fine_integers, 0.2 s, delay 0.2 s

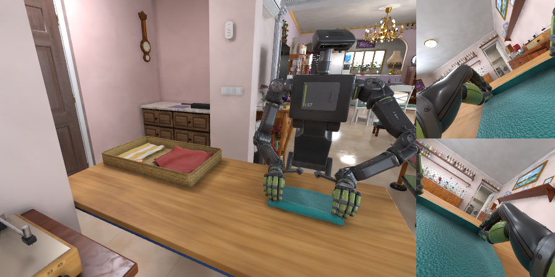R 610 -97 832, 79 15 -60, 60 1 80, 1, tips 16 36 125, 22 52 126, 4 51 127, -13 47 122, -27 49 110. L 610 94 834, 79 -14 -59, -60 1 -80, 0, tips 16 -37 125, 22 -51 126, 4 -50 125, -13 -47 122, -28 -49 110. Base. Camera 1334 -21 1295, -85 -44 -31, -46 89 -1
60987,-9663,83243,16255,17802,9703,67,1631,3588,12517,2169,5177,12608,382,5133,12668,-1275,4720,12160,-2738,4905,10961,61026,9398,83384,-16321,17640,-9645,0,1646,-3722,12480,2185,-5095,12581,384,-5049,12525,-1285,-4688,12165,-2796,-4871,10964,0,0,0

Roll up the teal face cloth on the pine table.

60744,-9707,83103,16251,17795,9695,0,1664,5278,11925,2030,4048,12193,477,4407,12280,-1262,4689,12110,-2740,4945,10958,60797,9371,83162,-16318,17643,-9632,0,1685,-5456,11830,2026,-4076,12202,453,-4683,12335,-1285,-4682,12165,-2790,-4868,10964,-11,8,1
